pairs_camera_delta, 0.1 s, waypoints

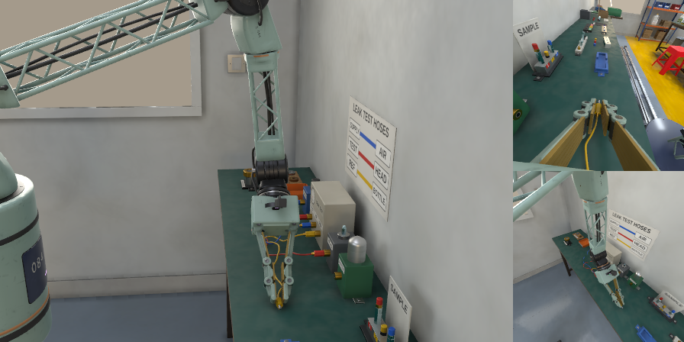R 54 289 1252, 4 87 -49, -100 1 -5, 14. Base. Camera 708, 1 -95 -32

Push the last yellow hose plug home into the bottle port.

position x=+0 y=-4 z=-1 rotation rx=+0.4 ry=+0.4 rz=+0.0 grip=-14
